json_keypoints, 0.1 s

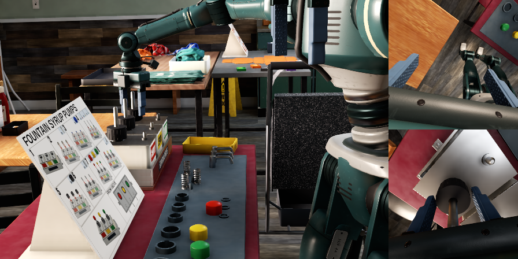R 398 -664 144, 0 0 -100, -60 80 0, 60. L 321 340 409, 0 0 -100, 0 -100 0, 110. Base. Camera 679 1116 499, -25 -94 -23, -96 26 -3
{"right": {"points": [397.4, -663.2, 264.0, 421.6, -695.5, 144.2, 373.6, -632.0, 143.9]}, "left": {"points": [321.2, 340.2, 529.2, 321.3, 275.2, 409.2, 321.2, 405.2, 409.2]}, "base": [0.0, 0.0, 0.000]}

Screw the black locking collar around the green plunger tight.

{"right": {"points": [396.4, -663.9, 263.7, 432.7, -681.6, 143.8, 361.0, -646.8, 143.5]}, "left": {"points": [321.1, 340.3, 529.6, 321.1, 275.4, 409.6, 321.1, 405.4, 409.6]}, "base": [-0.2, -0.2, 0.000]}
